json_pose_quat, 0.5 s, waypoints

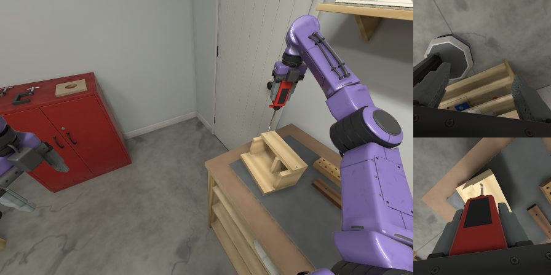R 608 -450 339, 1 -1 -100, -26 -96 0, 46. L 422 281 321, 0 0 -100, 93 -37 0, 88. Base. Head -15 43. Camera 131 -22 656, 70 -20 -68, -27 -96 0
{"right": {"position": [0.608, -0.450, 0.339], "rotation": [0.003, 0.991, -0.133, 0.005], "gripper": 0.046}, "left": {"position": [0.422, 0.281, 0.321], "rotation": [0.000, -0.827, -0.562, 0.000], "gripper": 0.088}, "base": [0.000, 0.000, 0.000], "head": [-0.270, 0.750]}

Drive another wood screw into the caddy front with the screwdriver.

{"right": {"position": [0.608, -0.447, 0.340], "rotation": [0.000, 0.991, -0.134, 0.005], "gripper": 0.036}, "left": {"position": [0.421, 0.281, 0.321]}}
